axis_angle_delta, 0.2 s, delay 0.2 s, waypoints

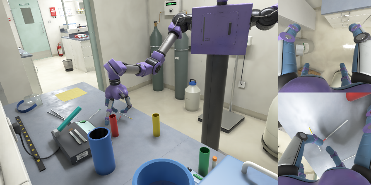R 658 -459 42, 0 0 -100, 10 -99 0, 19, tips 0 -19 163, 146 0 157, 0 19 163, -146 0 157. L 473 416 430, 52 19 -83, 34 -94 0, 195, tips 0 110 179, 110 0 179, 0 -110 179, -110 0 179. Camera 1462 103 587, -81 -42 -40, -43 90 -8

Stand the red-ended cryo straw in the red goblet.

right position: 1.5 -0.4 -2.6; rotation: -0.57 -0.82 0.02 0.1; gripper: 1.9; thumb: 0.0 0.0 0.0; index: 0.0 0.0 0.0; middle: 0.0 0.1 0.0; ring: 0.0 0.0 0.0
left position: 0.0 0.0 0.0
